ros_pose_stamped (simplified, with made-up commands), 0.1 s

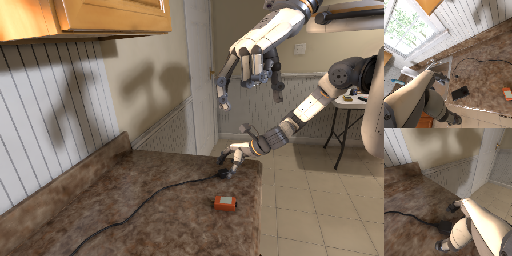R 389 -369 34, 60 -15 -79, -24 -97 -1, 80, tips 15 1 124, 24 93 126, 6 98 124, -10 41 61, -21 39 56. L 519 -88 375, 3 6 -100, -97 23 -2, 86, tips 15 4 125, 24 -97 125, 6 -98 125, -10 -40 66, -21 -39 60. Camera 773 196 478, -39 -84 -37, -89 45 -8
right_pose: {position: {x: 0.3887, y: -0.3692, z: 0.0345}, orientation: {x: 0.938, y: -0.117, z: 0.325, w: 0.037}}
right_gripper: {position: 0.0796}
right_thumb: {thumb_x: 0.0154, thumb_y: 0.0006, thumb_z: 0.1244}
right_index: {index_x: 0.0237, index_y: 0.0926, index_z: 0.1256}
right_middle: {middle_x: 0.0062, middle_y: 0.0978, middle_z: 0.1243}
right_ring: {ring_x: -0.0098, ring_y: 0.0411, ring_z: 0.0607}
right_little: {little_x: -0.0213, little_y: 0.0392, little_z: 0.0556}
left_pose: {position: {x: 0.5188, y: -0.0875, z: 0.3752}, orientation: {x: -0.620, y: 0.784, z: 0.015, w: 0.031}}
left_gripper: {position: 0.0861}
left_thumb: {thumb_x: 0.0151, thumb_y: 0.0037, thumb_z: 0.1246}
left_index: {index_x: 0.0241, index_y: -0.0973, index_z: 0.1254}
left_middle: {middle_x: 0.0058, middle_y: -0.0975, middle_z: 0.1253}
left_ring: {ring_x: -0.0102, ring_y: -0.0400, ring_z: 0.0665}
left_little: {little_x: -0.0209, little_y: -0.0392, little_z: 0.0596}

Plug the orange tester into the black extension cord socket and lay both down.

right_pose: {position: {x: 0.3894, y: -0.3692, z: 0.0574}, orientation: {x: 0.942, y: -0.090, z: 0.322, w: 0.032}}
right_gripper: {position: 0.0790}
right_thumb: {thumb_x: 0.0155, thumb_y: -0.0006, thumb_z: 0.1243}
right_index: {index_x: 0.0237, index_y: 0.0936, index_z: 0.1255}
right_middle: {middle_x: 0.0062, middle_y: 0.0943, middle_z: 0.1253}
right_ring: {ring_x: -0.0099, ring_y: 0.0402, ring_z: 0.0656}
right_little: {little_x: -0.0214, little_y: 0.0396, little_z: 0.0591}
left_pose: {position: {x: 0.5154, y: -0.0938, z: 0.3604}, orientation: {x: -0.579, y: 0.814, z: 0.020, w: 0.043}}
left_gripper: {position: 0.0859}
left_thumb: {thumb_x: 0.0152, thumb_y: 0.0041, thumb_z: 0.1244}
left_index: {index_x: 0.0242, index_y: -0.0975, index_z: 0.1253}
left_middle: {middle_x: 0.0059, middle_y: -0.0973, middle_z: 0.1253}
left_ring: {ring_x: -0.0107, ring_y: -0.0402, ring_z: 0.0662}
left_little: {little_x: -0.0213, little_y: -0.0392, little_z: 0.0597}
